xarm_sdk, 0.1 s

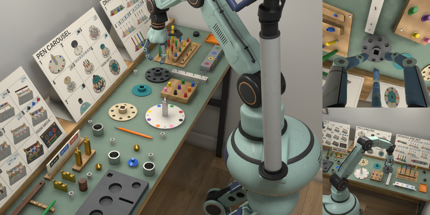R 418 -390 96, 0 0 -100, 34 94 0, 46, tips 0 -31 146, 27 15 147, -27 15 147. Base. Camera -34 1311 1187, 20 -77 -61, -97 -25 0
arm.set_servo_cartesian([418.2, -389.7, 96.2, -180.0, 0.1, 160.1])
arm.set_gripper_position(273)
arm.move_thumb(0.0, -30.7, 146.4)
arm.move_index(26.7, 15.4, 146.6)
arm.move_middle(-26.8, 15.4, 146.6)
base.move(0.0, 0.0, 0.0)

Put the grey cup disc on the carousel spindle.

arm.set_servo_cartesian([417.9, -388.9, 77.5, -179.9, 0.3, 160.2])
arm.set_gripper_position(274)
arm.move_thumb(0.0, -31.3, 147.2)
arm.move_index(27.3, 15.5, 146.8)
arm.move_middle(-27.3, 15.5, 146.8)
base.move(-0.1, -0.1, 0.0)
